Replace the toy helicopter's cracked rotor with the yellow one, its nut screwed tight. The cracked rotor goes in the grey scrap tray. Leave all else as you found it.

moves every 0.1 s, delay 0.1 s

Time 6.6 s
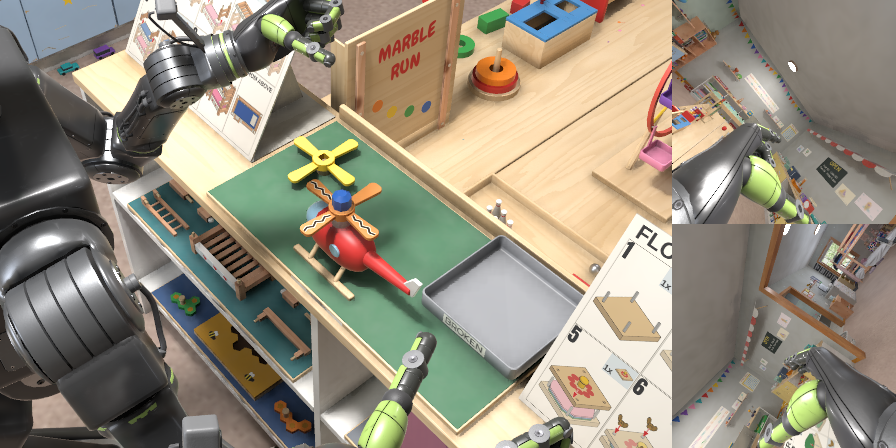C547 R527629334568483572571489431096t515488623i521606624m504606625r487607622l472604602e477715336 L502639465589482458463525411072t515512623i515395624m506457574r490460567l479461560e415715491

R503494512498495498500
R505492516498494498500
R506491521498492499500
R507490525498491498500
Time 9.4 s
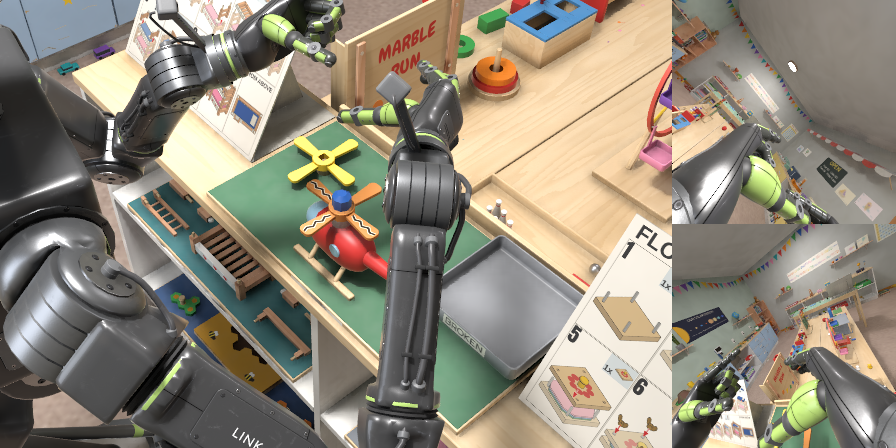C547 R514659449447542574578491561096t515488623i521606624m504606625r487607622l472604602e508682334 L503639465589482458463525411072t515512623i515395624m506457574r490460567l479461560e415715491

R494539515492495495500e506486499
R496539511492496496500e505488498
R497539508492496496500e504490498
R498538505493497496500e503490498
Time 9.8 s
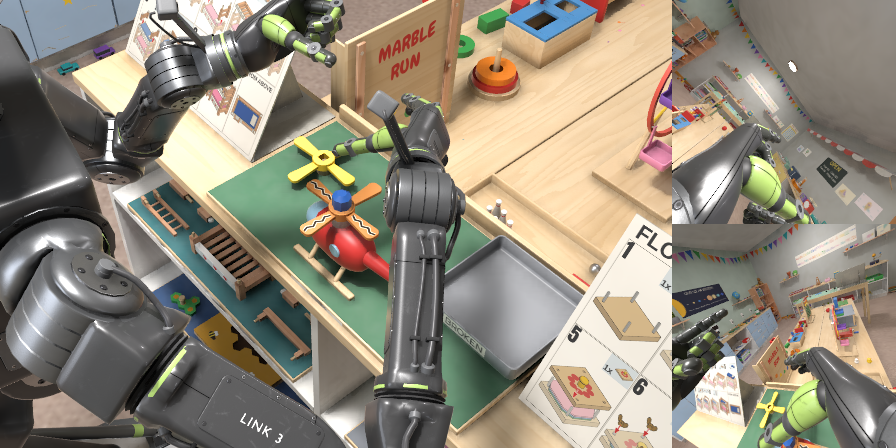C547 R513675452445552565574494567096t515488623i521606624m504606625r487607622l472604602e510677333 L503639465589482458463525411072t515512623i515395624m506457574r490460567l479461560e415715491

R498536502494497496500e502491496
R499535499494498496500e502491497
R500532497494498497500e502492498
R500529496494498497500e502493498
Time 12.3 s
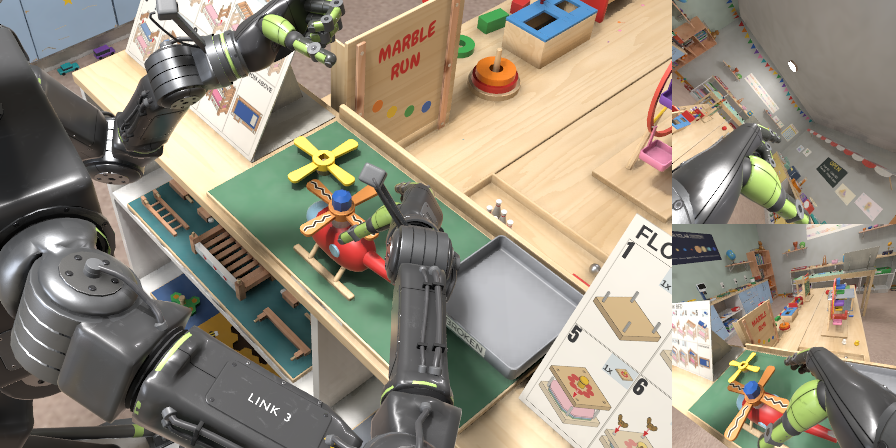C547 R514706448447568551570500572096t515488623i521606624m504606625r487607622l472604602e512669331 L503639465589482458463525411072t515512623i515395624m506457574r490460567l479461560e415715491

L498507500503499508500
L498509500504499512500t500488501i500515501
L498512500505498515500t500490500i500503500
L498514499506498517500t500491500i500504500
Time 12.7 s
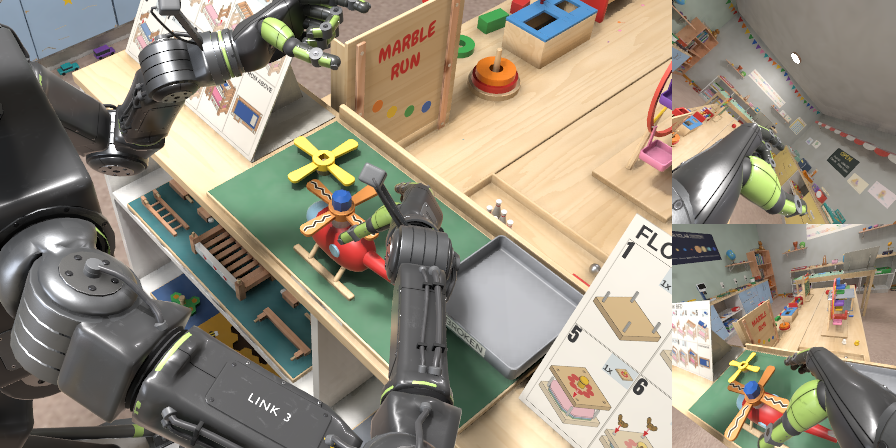C547 R514706448447568551570500572096t515488623i521606624m504606625r487607622l472604602e512669331 L503645464592503460460523411048t515497625i515412626m506457574r490460567l479461560e418712494

L498515498506498518500t500501500i500501500
L498515498506499518500t500490500i501514499m500500499r500499498l500500499e517485509
L498514499506499518500t500498500i500502500m500499500r500499500l501500500
L499514500506498518500t500499500m500500501
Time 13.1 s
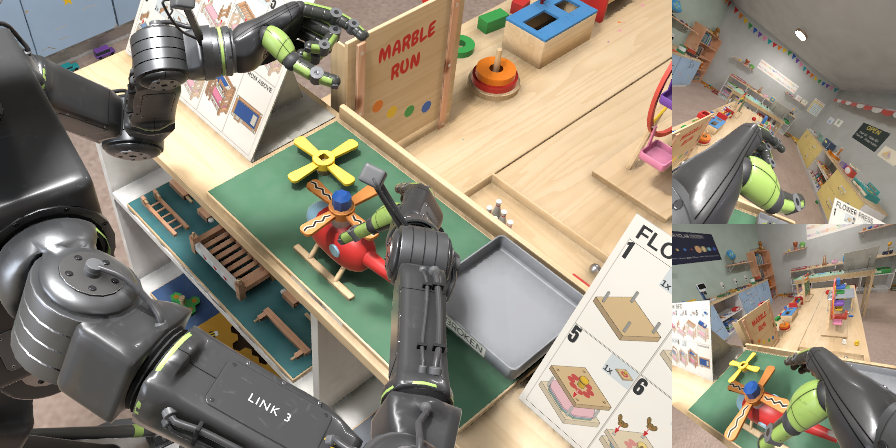C547 R514706448447568551570500572096t515488623i521606624m504606625r487607622l472604602e512670331 L502652464589527463457520412037t515491625i516421625m506456574r490460565l479461559e425707498

L499515499506498518500t500501499i500499500m500500501
L499515498506499518500t500499500i500498500e519480507
L499515498506499518500e519474513
L499515499507498518500t500499500e518473513
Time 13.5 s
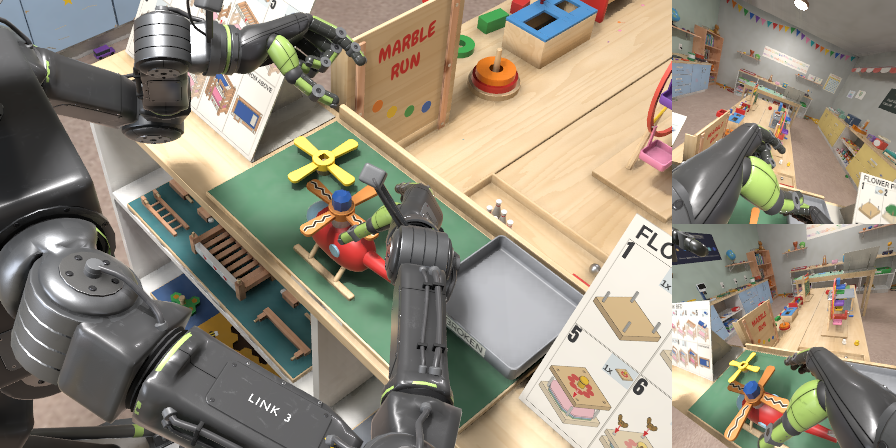C547 R514706448447568551570500572096t515488623i521606624m504606625r487607622l472604602e512670331 L502661463577555469454516412040t515491625i515416626m506456575r490459566l479461560e433699500

L500515498507498517500e517469515
L500514496506499517500e514446532
L500515498506499518500e511428540
L499515502506498519500e509431529
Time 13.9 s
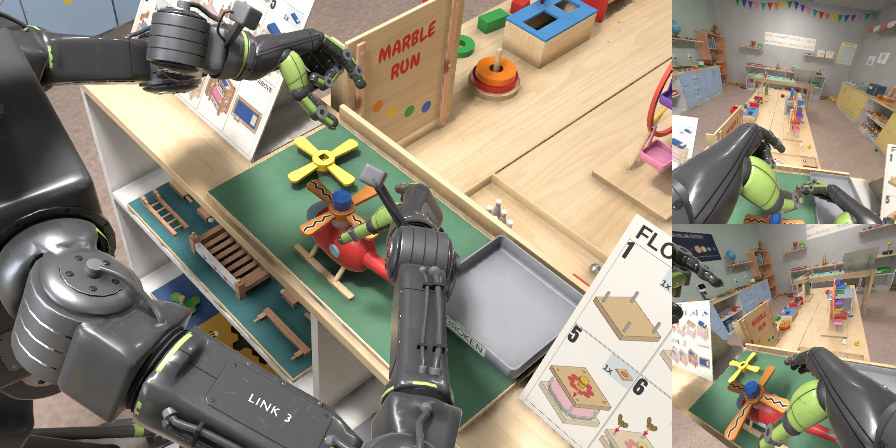C547 R514706448447568551570500572096t515488623i521606624m504606625r487607622l472604602e512669331 L502668462564573476453513413040t515491625i515416626m506456575r490459566l479461560e439677512

L499516501505498519500e509446513
L500516499505498518500e510457503
L500516498506498518500e511465498
L500516498506499518500e512471492
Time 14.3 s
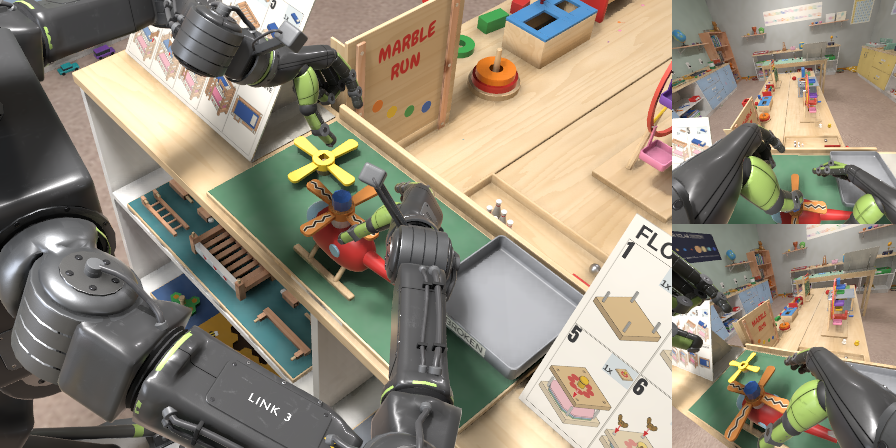C547 R514706448447568551570500572096t515488623i521606624m504606625r487607622l472604602e512670331 L502676463542589485453508412040t515491625i515416626m506456575r490459566l479461560e443658514

L501516498506499518500e512475490
L501516498506498518500e513478488
L500516499505498517500e513482486
L500515499505499516500e510484487
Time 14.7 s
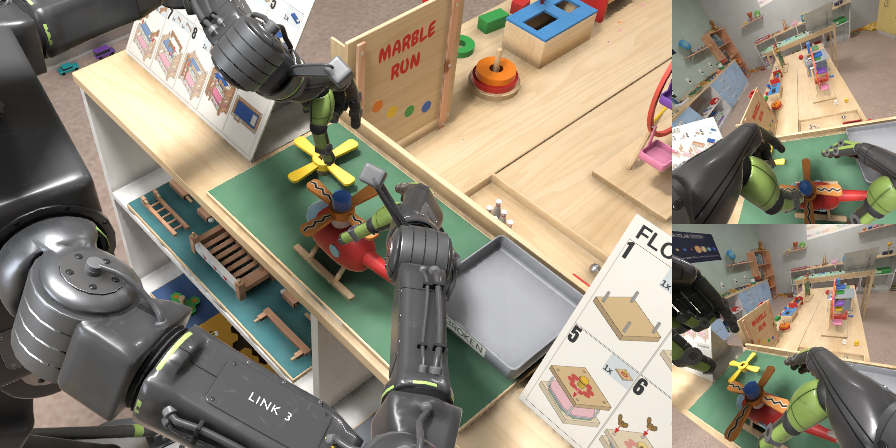C547 R514707448447568551570500572096t515488623i521606624m504606625r487607622l472604602e512670331 L502684462517598494455503411040t515491625i515416626m506456575r490459566l479461560e449648509

L500512499505499514500e510485487
L500510499503499510500e507488490
L499506500502499506500e505490492
L499502500501500503500
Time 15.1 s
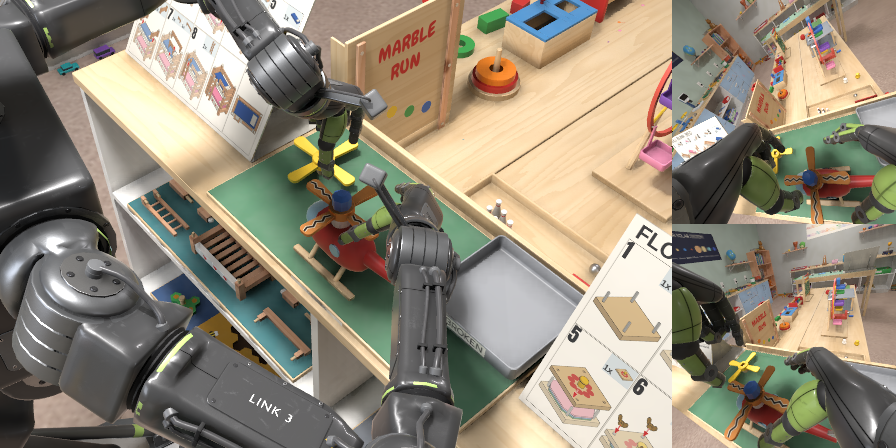C547 R514706448447568551570500572096t515488623i521606624m504606625r487607622l472604602e512670331 L502689462501600500456500410040t515491625i515416626m506456575r490459566l479461560e452643505

hold
L498500501500500500500
hold
hold
L499499500
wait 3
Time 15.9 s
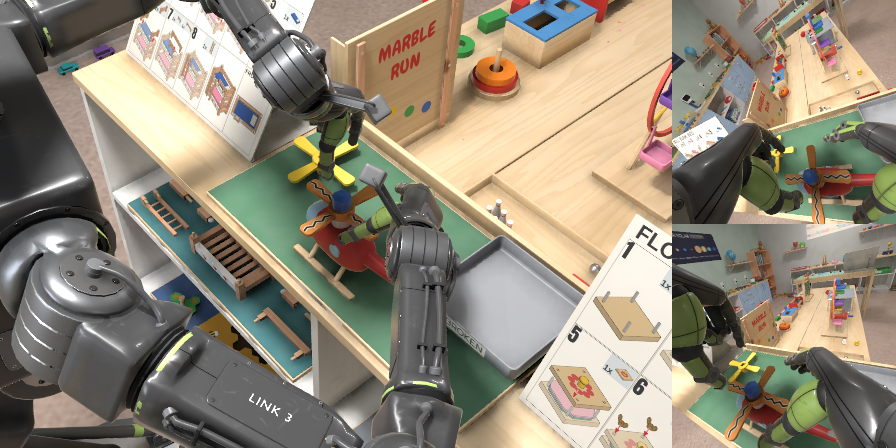C547 R514706448447568551570500572096t515488623i521606624m504606625r487607622l472604602e512669331 L502689462500600500456500410040t515491625i515416626m506456575r490459566l479461560e452643505

hold
L498498500
L497498500
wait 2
L499499501
hold
R497504501t500511501i500489501m500488500r500488500l500491504 Lt500489500i500511500
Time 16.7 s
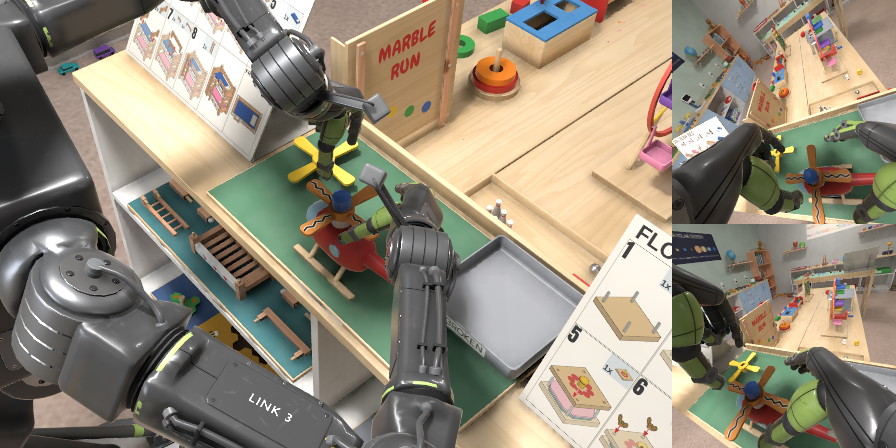C547 R514706448447568551570500572096t515488623i521606624m504606625r487607622l472604602e512669331 L502689462500600500456500410040t515491625i515416626m506456575r490459566l479461560e452642505

R495513503 Lt500495500i500505500m500500499r500500499
R493521505t500513501i500487501m500488500r500489500l500493504 Lt501479497i501521497m500500497r500500497l500500498
R492526506t500505501i500499500m500499500r500495500l500496502 Lt500497500i500504500m500500499r500501500l499500500
R492527507500500499500t501522500i500489501m500494500r500495500l501496502 Lt500498500m500500501r500500501
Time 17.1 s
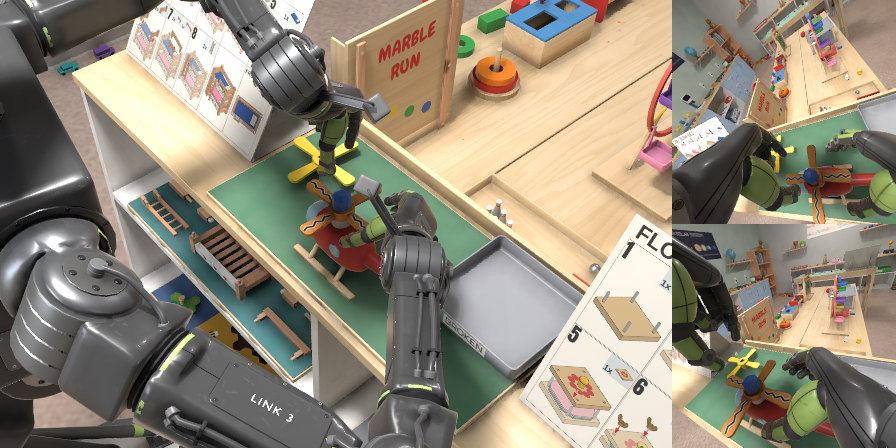C547 R512715449447568551570500572077t515501625i521592626m504594625r488594622l472596607e511674333 L502689462500600500456500410017t516476623i516432624m506456573r490460565l479461559e452642505

R491526507t500507500i500497500m500498500 Lt499504501i499495501l500500501
R492523507t501524498i500487500m500492500r500498500 Lm500500501
R493519507t499491499i500503499m500499500
R493514506
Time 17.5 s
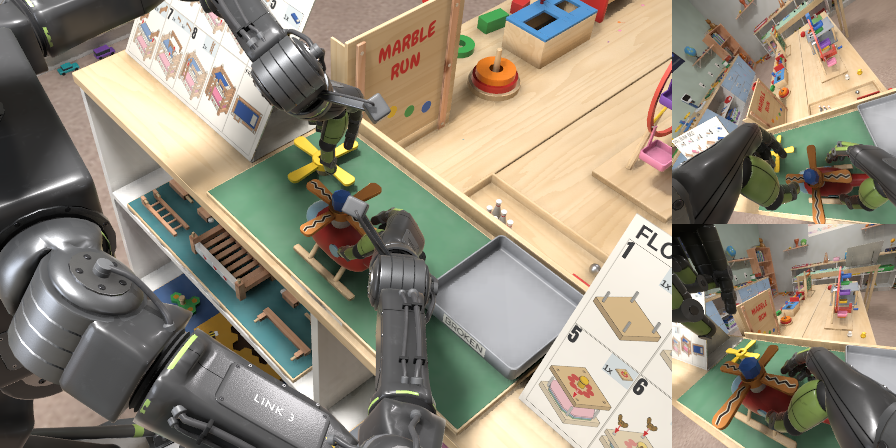C547 R508726453448568551569500572058t515515625i521586626m504589625r488590622l473592608e510680336 L502689462500600500456500410023t515480624i515427625m506456574r490460566l479461560e452642505

R493511506
R495507504i500502500
R497503502
hold
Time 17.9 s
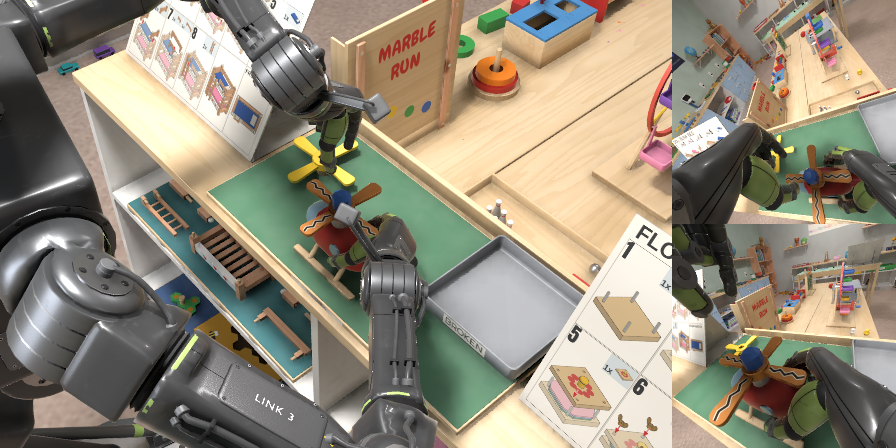C547 R507729454448568551570500572071t514504624i521590625m504590625r488590622l473592608e509683338 L502689462500600500456500410023t515480624i515427625m506456574r490460567l479461560e452642505

hold
Rt501506500i500496500m500495500r500495500l500494501 L499500500500504500500e498494502
Rl500493501 L499502501500509500500e495485504
Ri500496500m500495500r500495500l500493501 L498502501500512500500e491482509
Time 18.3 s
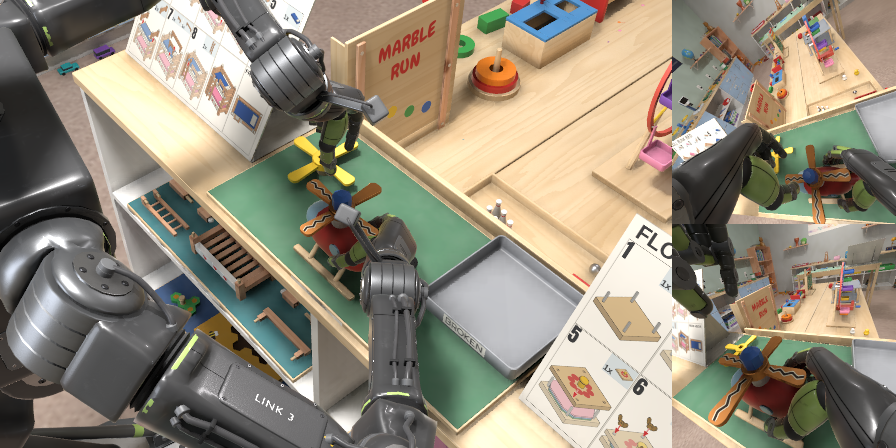C547 R507729454448568551570500572064t515508624i521587626m504586625r488587622l473587609e509683338 L502689462500600500450500413023t515480624i515427625m506456574r490460566l479461560e451639506

Rt500505500i500496500m500495500r500495500l500495500 L498503501500515500500e490486510
Rt500505500i500496500m500495500r500495500l500495500 L498504501500517500500
Ri500496500m500495500r500495500 L499504501500518500500
Rt500504500i500495500m500495500r500495500l500496500 L499505500499518500500e488500514
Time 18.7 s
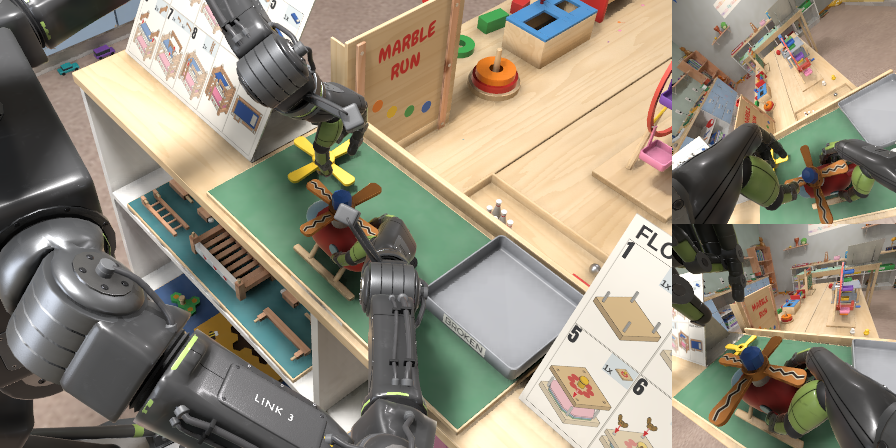C547 R507729454448568551570500572053t515514624i521582626m504581625r488581622l473580609e509683338 L502691462500600501431500428023t515480624i515427625m506456574r490460567l479461560e447636510

Rt500504500i500495500m500495500r500495500l500496500 L499504500499518500500e489501512
Rt500504500i500495500m500495500r500495500l500496500 L498504501500518499500e488508514
Rt500504500i500499500m500500499r500495500l500496500 L498504501500518499500e488511514
Rt500511499i500494499m500497499l500498500 L499505501500518500500
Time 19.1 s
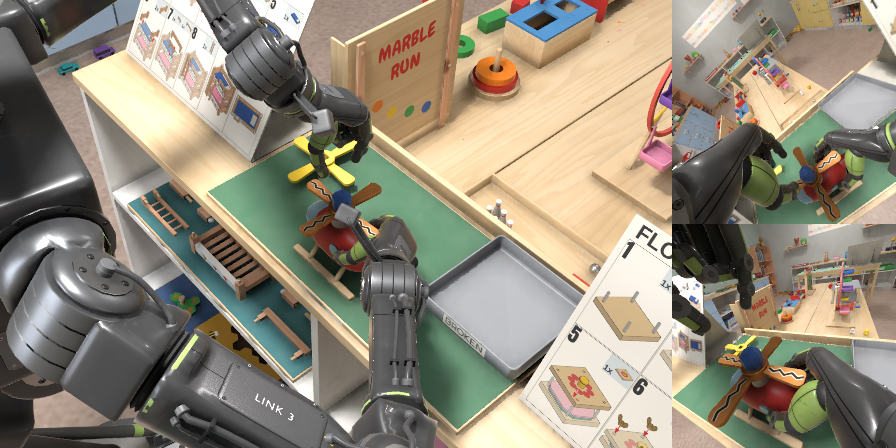C547 R507729454448568551570500572048t515516624i521579626m504578625r488575622l473575609e509683338 L502694462500600501412500452023t515480624i515427625m506456574r490460567l479461560e442639516

Rt501524495i500488498m500493498 L499504500499518500500
R499500501t503533490i499481496m500489497 L499505500499518500500
R499502501t503532491 L499504501500518499500
R499503501t503533490i499480496m500488497r500497500l500498500 L499505501500518499500
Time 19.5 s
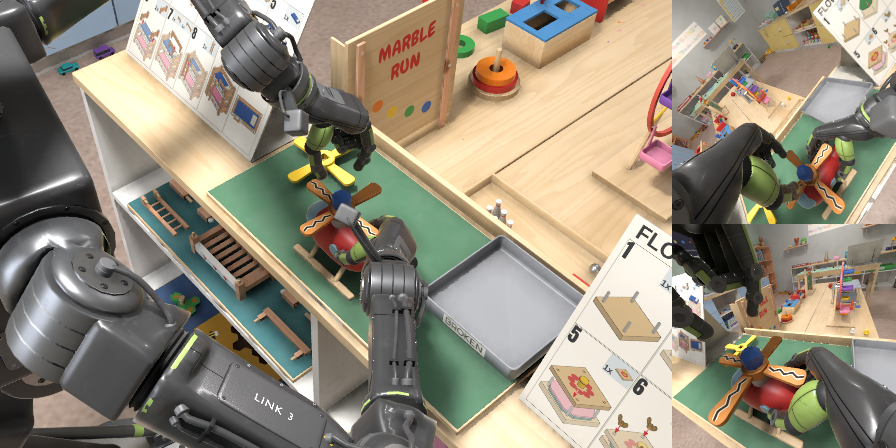C547 R507729454448568551570500572044t516519624i521578625m504578625r488574622l473575609e509683338 L502696462500600501403500474023t515480624i515427625m506456574r490460567l479461560e437641521

R499504501 L499505501499518500500
R499505501t502533490r500495499 L499505501499518500500
Rr500495499 L500504501499518500500e488501509
L499504501500517500500
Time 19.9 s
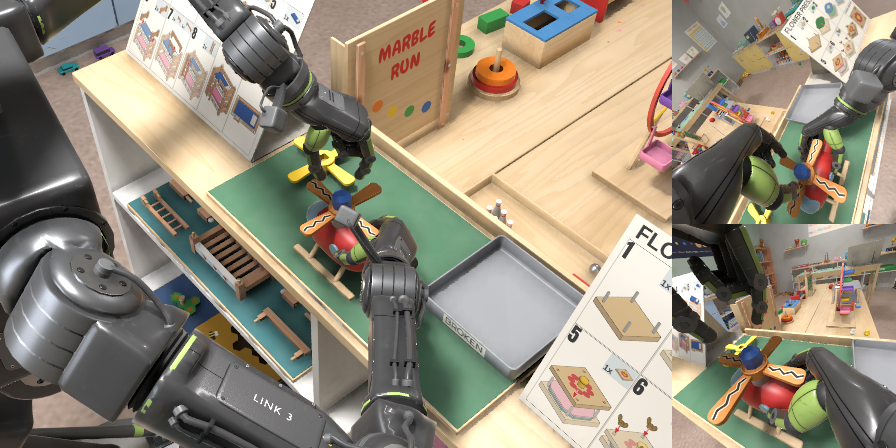C547 R507729454448568551569499572044t516519624i521578625m503577625r487572622l473573609e509683338 L502698462499600500400499501023t515480624i515427625m506456574r490460567l479461560e432643524

L500504501500517499500
L499505501499518500500
L499505501499518500500
L499504502500517499500
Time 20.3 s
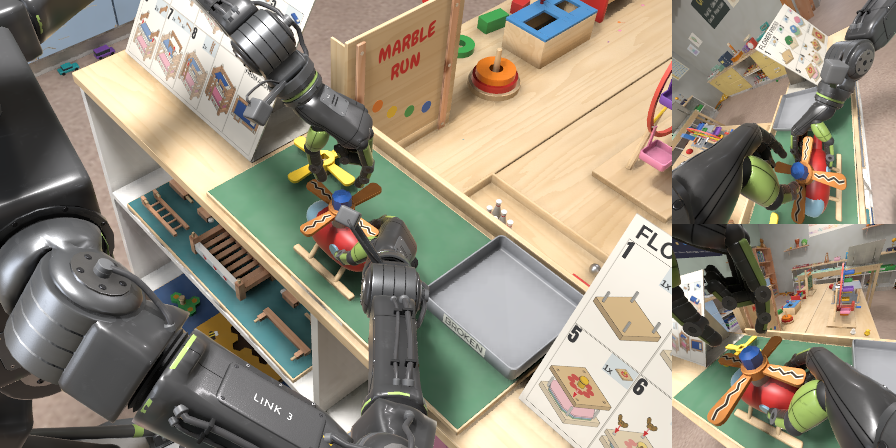C547 R507729454448568551569499572044t516518624i521577625m503577625r487572622l473573609e509682338 L502701462500600500405500530023t515480624i515427625m506456574r490460567l479461560e429644526

L499505501500515499500
L499509501500512500500
Rt500534490m501489498 L499514501500508500500
L499515501
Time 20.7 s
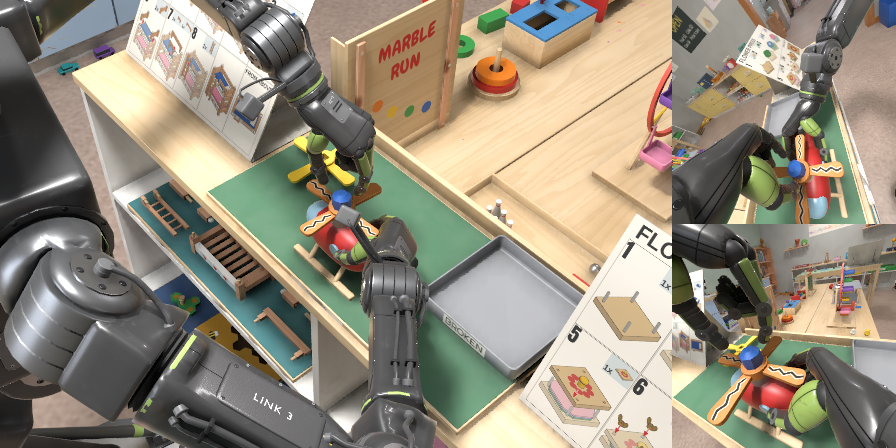C547 R507729454448568551569499572044t516518624i521577625m504577625r487571622l473573609e509682338 L502705462500600501410500544023t515480624i515427625m506456574r490460567l479461560e428647527

L499512501499501500500
L498507500
hold
hold
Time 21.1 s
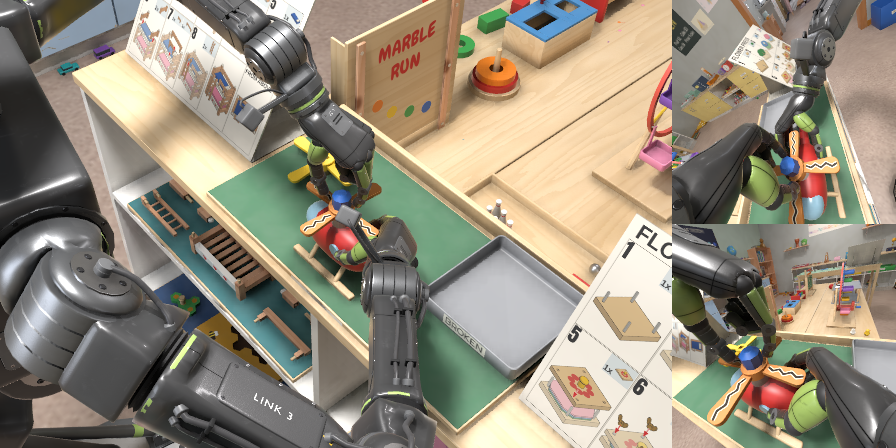C547 R507729454448568551569499572044t516518624i521577625m504577625r487571622l473573609e509682338 L502709462500600500411500545023t515480624i515427625m506456574r490460567l479461560e427649527

L499499501
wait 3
L500499500t500498500i500501500
Rt499534489 L501499499501502500500t501493499i501506499m500500499r500500499l500500499e504494498
Re500502502 L501499499501514500500t500499500i500501500m499500500l500501500e504489498
L500499500500528500500t499500500i500501500m499500500
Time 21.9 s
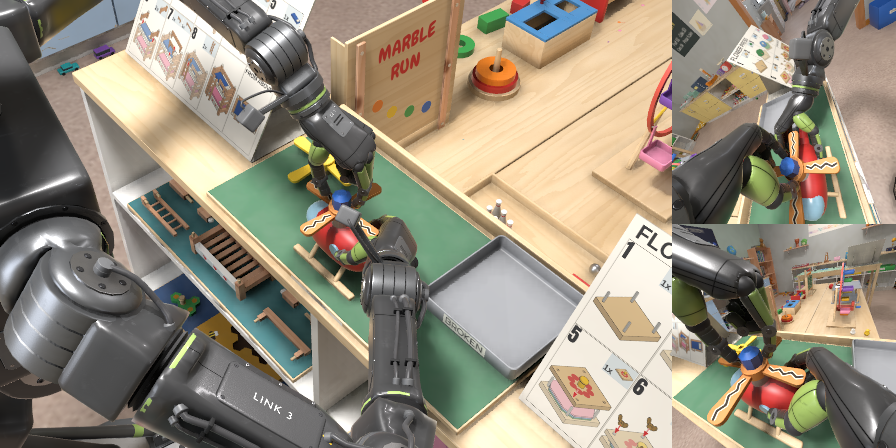C547 R507729454448568551569499572044t516518624i521577625m504577625r487571622l473573609e509682338 L502709462499600501415499552017t515476624i516430625m506457574r490460566l479461559e429647527

L500499501499535499500t499502500m500500501l500500501
L500498500499538499500t500501500e505528496
L499499500500540500500e511540490
L498500500499534500500
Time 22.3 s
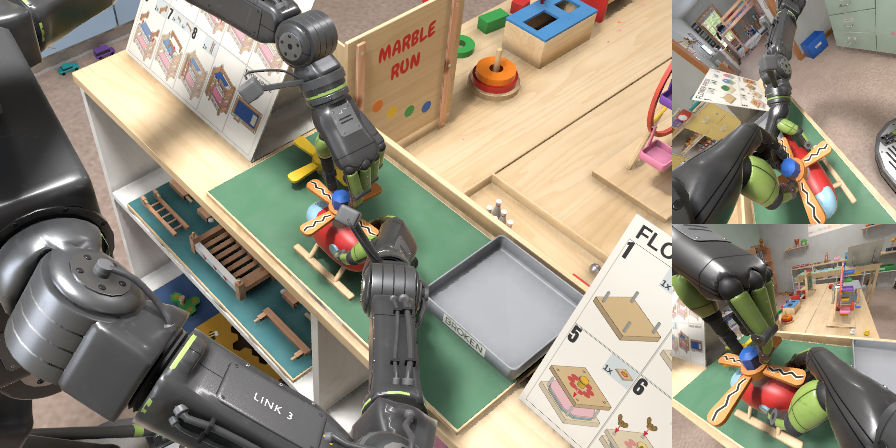C547 R507729454448568551570499572044t516518624i521577625m504577625r487571622l473573609e509682338 L502708462500600501454499589020t515478624i515429625m506457575r490460566l478461560e431657524

L499499500499518500500
hold
hold
L499500501500500499500
hold
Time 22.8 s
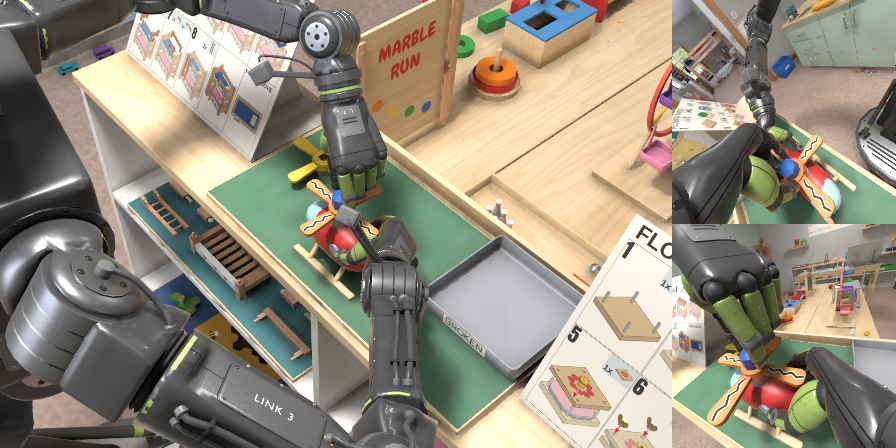C547 R507729454448568551570499572044t516518624i521577625m504576625r487571622l473573609e509683338 L502708462500600500469500595020t515478624i515429625m506457575r490460566l478461560e433659523

Rt498534490
hold
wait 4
Le502491500
L499499501e502482501
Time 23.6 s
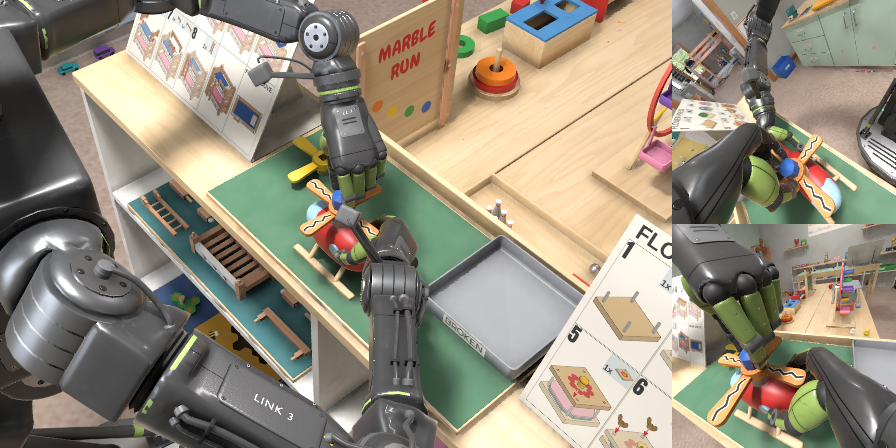C547 R507729454448568551570499572044t516518624i521577625m504576625r487571622l473573609e509682338 L502709462500600500469500595020t515478624i515429625m506457575r490460566l478461560e433658523

Le502480501
L499500501
L499500501500500500500
hold
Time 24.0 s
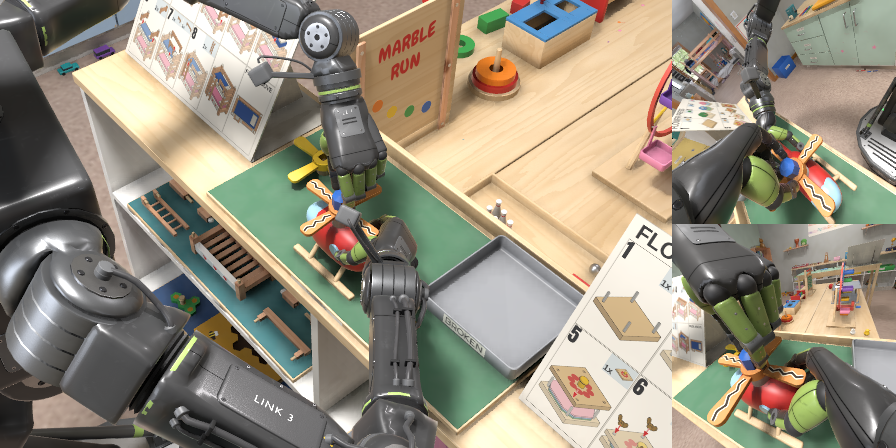C547 R507729454448568551570499572044t516518624i521577625m504576625r487571622l473573609e510683338 L502709462500600500469500595020t515478624i515429625m506457575r490460566l478461560e434653523

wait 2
L499498499t500495500i500505500
L500498499
L500498499
Rt497534489r501496499 Lt500496500i500505500
Lt500494499i500506499m500500499l501500499
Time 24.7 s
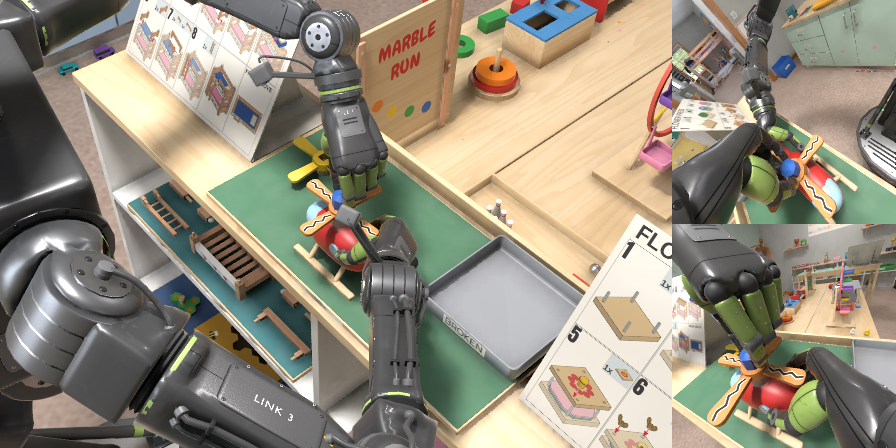C547 R507729454448568551570499572044t515518624i521577625m504576625r488571622l473573609e510683338 L503708461500600500469500595013t515473625i515433626m506457575r490460566l478461560e434653523

Lt502479493i503521492m500500497r500500498l501500497
Lt504465485i506534484r500500497
L499499501500499500500t505461481i507537480m500500497
L498499500500492500500t505461481i508538480m500500497r500500497l501500497
L498499500500485500500m500500497r500500497e492490506
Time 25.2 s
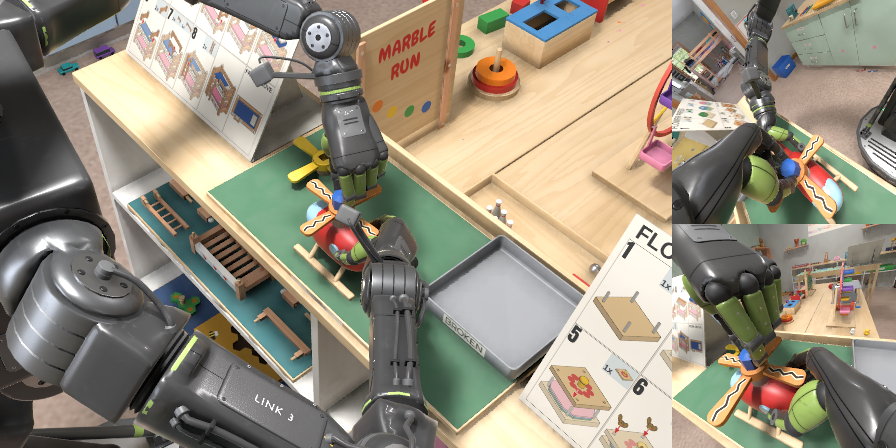C547 R507729454448568551570499572044t515518624i521577625m504576625r488571622l473573609e510683338 L503709462500600500467500595010t515471624i515435625m506456571r490460563l479461557e433653523

R498505500 L498498499500482500500i507538480m500500497
L498498499500481500500m500500497r500500497l500500498
L499498500500480500500
L499498500500480499500t511463482m500500497r499499497l500500498
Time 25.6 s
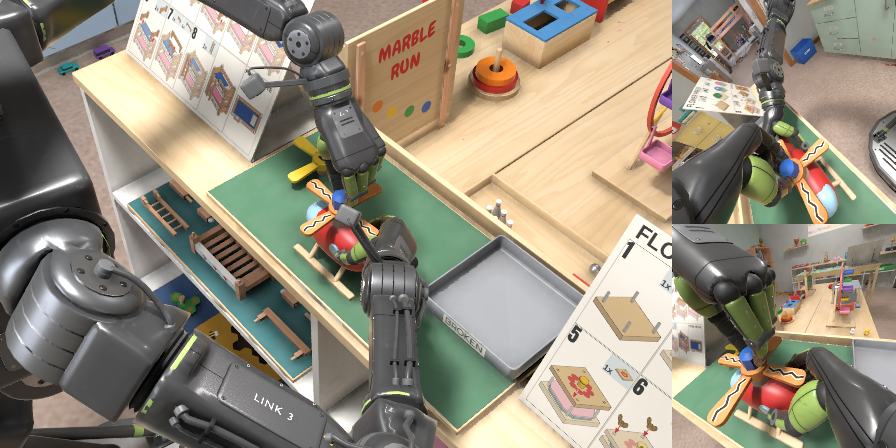C547 R507729454448568551570499572044t515518624i521577625m504576625r488571622l473573609e509683338 L502709461499600501443499582009t509470623i517435625m506456567r491460560l479461554e431647525

L499498500500480499500
L500498500499480500500t516463482m500500497l500499498
L500498501499479500500
L500498502500481500500t520462482i505536481m500499498r500499499e500487499
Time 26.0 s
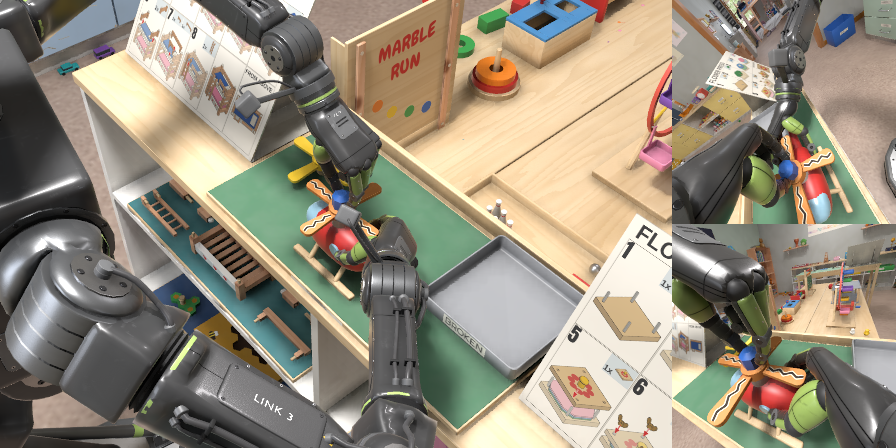C547 R507729454448568551570499572044t515518624i521577625m504577625r488571622l473573609e509683338 L502709461500600500420500560007t504469622i518437625m506456564r490459557l479460552e429643526

L500498501500488500500
Lt522462481m500499499r500499499l500499499
L500498501500498500500
hold
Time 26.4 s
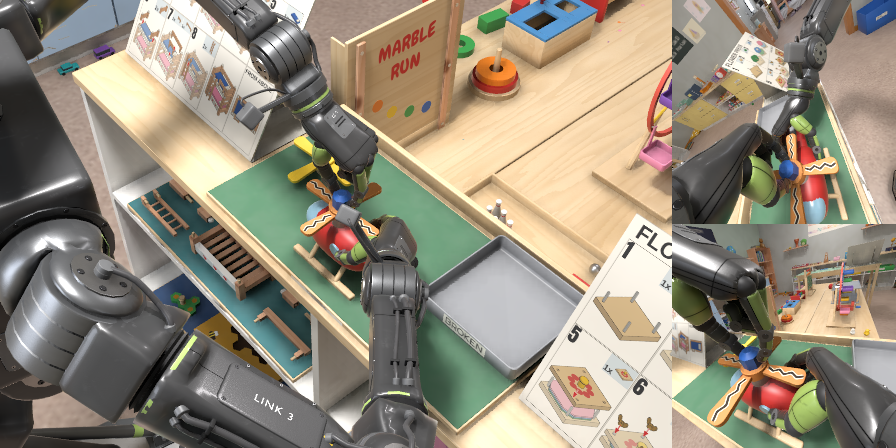C547 R507729454448568551570499572044t515518624i521577625m504577625r488571622l473573609e510683338 L502709461500600500414500551009t508470623i517437625m506455563r490458556l478459551e430641525

Li507536481r500499499l500499500
L498498497500498499500t507463483i507534484
L498498496500489500500t503468486i506530486
Ri500482497m501490498 L499499497500479500500t500471488i505528488
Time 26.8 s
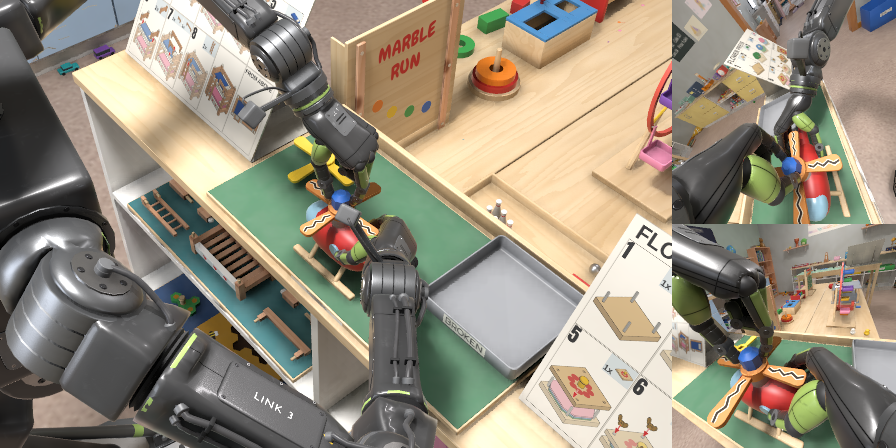C547 R507729454448568551570499572044t515518624i521577625m504576625r488571622l473573609e510683338 L503709463500600501412499547010t522470624i515436625m507455563r490457556l478458551e430640525

L499499498499472500500t500473489i505526489
L500498498499467499500t500474491i505525490
L500499498500462499500t500475491
L500499498500457500500t500475491i502524490e525506482
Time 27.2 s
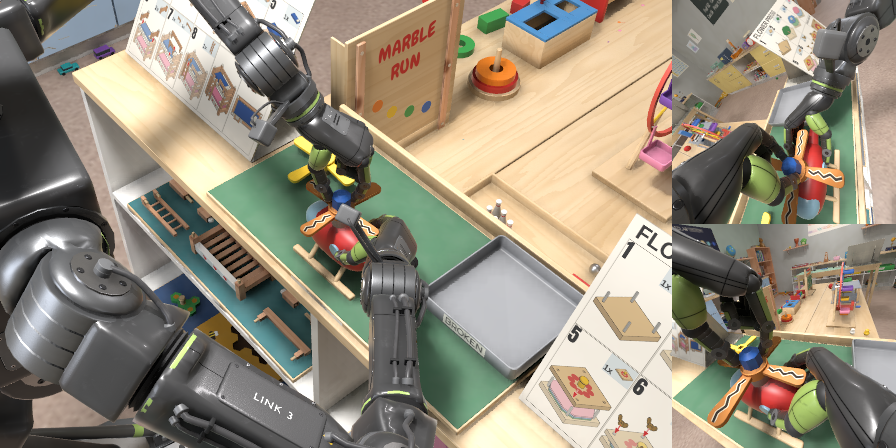C547 R507729454448568551570500572044t515518624i522577626m504577626r488571622l473573609e509683338 L503708463500600500400500506011t520472624i520436626m507455563r490457556l478458551e434643523

L500499497500455500500t504475491i496525489
L500499499501454500500t509475492i497524490e532503471
L500499501501453500500t507475491i504520492
L500498500501453500500t505475491
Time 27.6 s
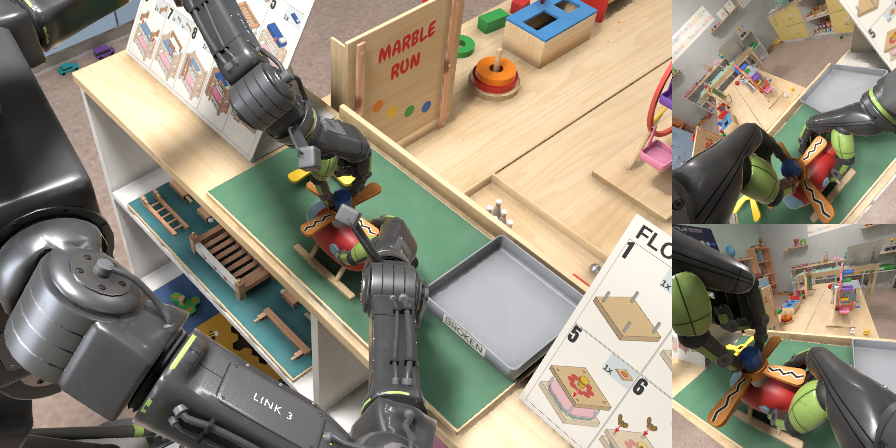C547 R507729454448568552570499572044t515518624i522577626m504577626r488572622l473573609e510683338 L502709463499600499418499443012t518473624i516437625m507455562r490457556l478458551e446645512

L500498500501453500500e527510467
L500498500502457500500e523498468
L500498500502473500500
L500498500501489500500e505495492
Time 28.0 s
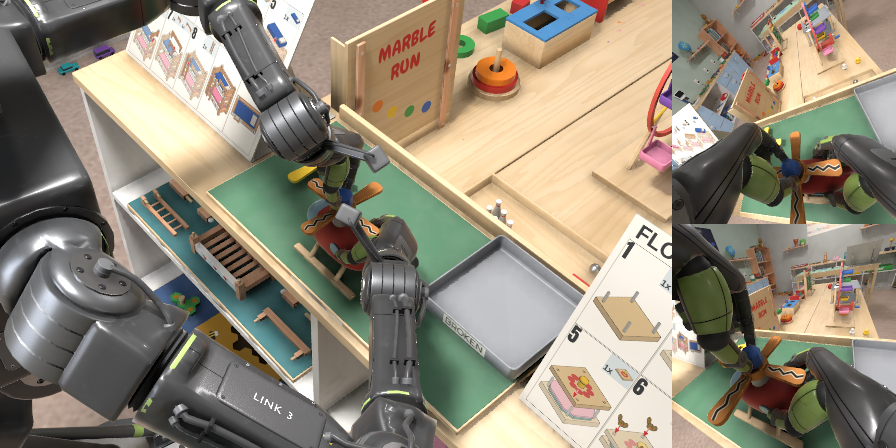C547 R508729454448568552570499571044t516518624i522578626m504577626r488572622l473573609e509683338 L502709463500600500467500406011t518472624i515437625m507455562r490457556l478458551e455646501

hold
Lt503476492
L499499501500500500500
hold
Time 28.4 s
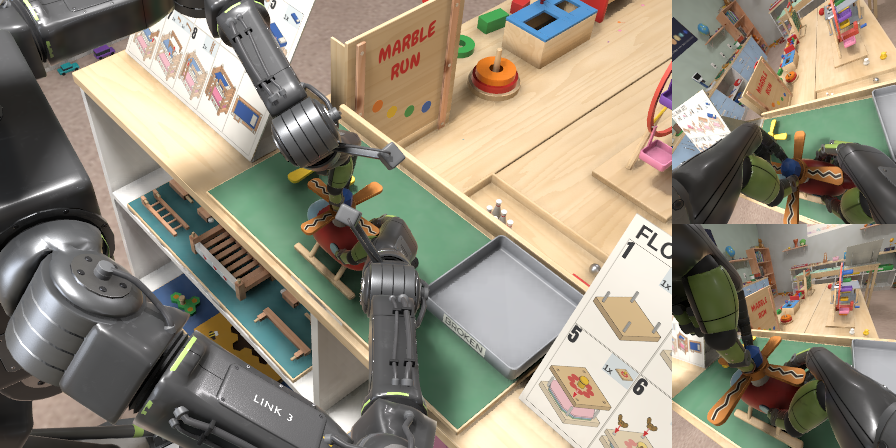C547 R508729454448568552570499571044t516518624i522578626m504577626r488572622l473573609e509683338 L502709462500600500471500404011t518472624i515436625m507455562r490457556l478458551e455646501

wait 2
L499499501500500500500
hold
Lt502476492
hold
Lt501477492i503520493
L500499501t501489497i502510497
L501498501501500500500t500501500i500499500e501494498
L501498501501513500500t500502500i500498500e496487505
